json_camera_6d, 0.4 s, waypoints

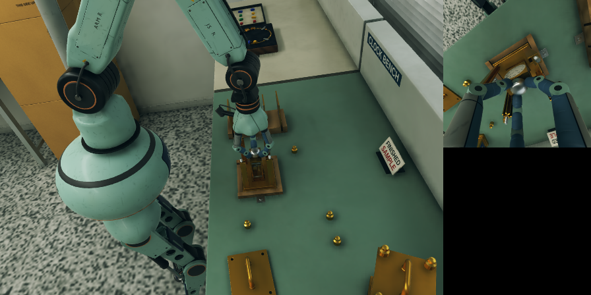R 91 9 931, 16 73 66, 86 -43 26, 26, tips 0 -19 146, 20 12 146, -18 11 146. Base. Camera 755, -17 -73 -66
{"arm": {"position": [0.091, 0.009, 0.931], "rotation": [-0.477, -0.530, 0.702, 0.864, -0.431, 0.261], "gripper": 0.026, "thumb": [0.000, -0.019, 0.146], "index": [0.020, 0.012, 0.146], "middle": [-0.018, 0.011, 0.146]}, "base": [0.000, 0.000, 0.000]}

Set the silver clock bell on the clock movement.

{"arm": {"position": [0.091, 0.009, 0.932], "rotation": [-0.477, -0.535, 0.697, 0.864, -0.428, 0.263], "gripper": 0.042, "thumb": [0.000, -0.029, 0.147], "index": [0.028, 0.016, 0.146], "middle": [-0.026, 0.015, 0.146]}, "base": [0.000, 0.000, 0.000]}
